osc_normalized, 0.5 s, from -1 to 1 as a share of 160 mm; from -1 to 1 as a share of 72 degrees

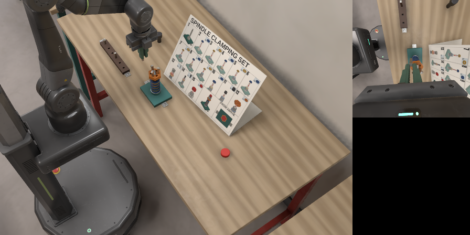R 412 -16 1073, 0 3 -100, 100 2 0, 7. Base. Camera -72 -977 2249, 30 46 -83, 83 -55 0

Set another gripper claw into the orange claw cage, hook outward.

[0.119, -0.407, -0.027, -0.010, 0.002, 0.007, 0.99, 0.000, 0.000, 0.000]
